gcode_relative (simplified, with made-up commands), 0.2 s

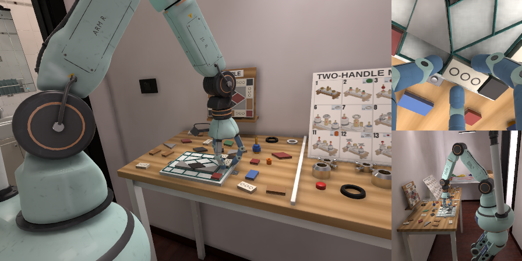R 358 -170 30, 1 -1 -100, 100 0 1, 36, tips 0 -26 146, 23 13 147, -22 13 146. Base. Camera -230 -426 348, 81 49 -30, 49 -87 -11

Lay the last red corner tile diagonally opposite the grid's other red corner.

G91 G1 X0.7 Y-1.1 Z2.8 A0.0 B0.0 C-1.0 S39.2
M100 (thumb) 0.0 -4.0 -0.1
M100 (index) 4.3 2.5 0.3
M100 (middle) -4.2 2.5 0.7
